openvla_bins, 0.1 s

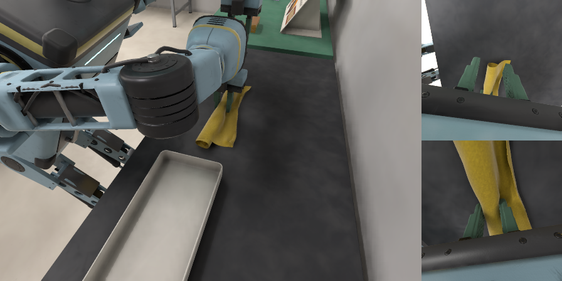R 37 -103 703, -1 70 71, 93 27 -25, 25. L 88 -327 740, 0 70 71, 93 27 -26, 40. Camera 444, 1 -70 -71

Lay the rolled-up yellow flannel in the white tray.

128 120 120 128 128 128 0 128 128 128 128 128 128 92
